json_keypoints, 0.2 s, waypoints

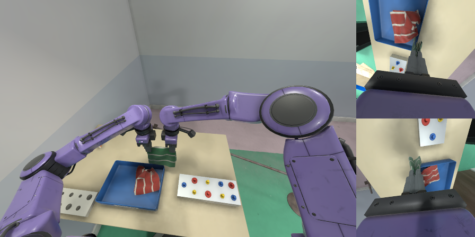R 447 50 1017, -10 0 -99, -99 1 10, 4. L 444 167 1018, -10 -3 -99, 99 1 -10, 3. Base. Head 3 44. Camera 132 5 1536, 72 4 -70, 5 -100 0
{"right": {"points": [459.7, 49.6, 1136.5, 459.0, 49.9, 1016.0, 435.6, 50.1, 1018.4]}, "left": {"points": [456.4, 170.7, 1137.0, 456.0, 167.4, 1016.5, 432.7, 167.2, 1018.9]}, "base": [0.0, 0.0, 0.000], "head": [0.053, 0.769]}

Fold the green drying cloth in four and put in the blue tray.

{"right": {"points": [453.8, 54.6, 1136.3, 450.9, 55.0, 1015.9, 429.9, 56.1, 1018.2]}, "left": {"points": [457.0, 175.4, 1136.7, 454.4, 172.2, 1016.3, 433.1, 173.2, 1018.7]}, "base": [0.1, 0.0, 0.000]}
